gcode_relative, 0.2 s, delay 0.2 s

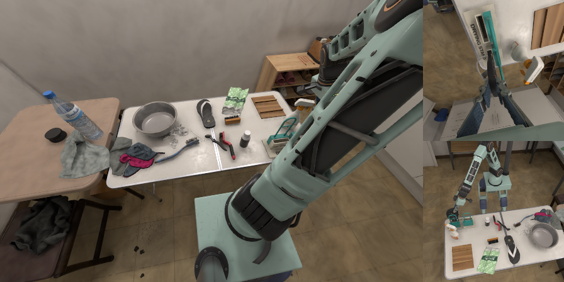R 362 -419 274, -1 -42 -91, 100 2 -2, 15. Base. Camera -10 124 725, 55 -9 -83, -16 -99 0

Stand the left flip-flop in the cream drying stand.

G91 G1 X0.0 Y0.0 Z0.0 A0.0 B0.0 C0.0 S38.0
